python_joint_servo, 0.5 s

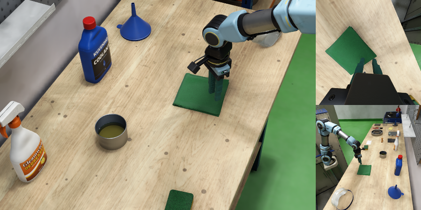R joints 21 15 -29 113 10 54 119, 474 -444 70, 1 1 -100, -11 99 1, 24. Torso joints 591. Camera 929 448 1164, -19 -63 -75, -94 34 -4
arm.servo_j([0.359, 0.264, -0.504, 1.966, 0.167, 0.950, 2.082])
arm.gripper.move(0.024)
torso.move(0.591)

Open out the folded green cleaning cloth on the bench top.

arm.servo_j([0.360, 0.330, -0.491, 1.998, 0.202, 0.865, 2.093])
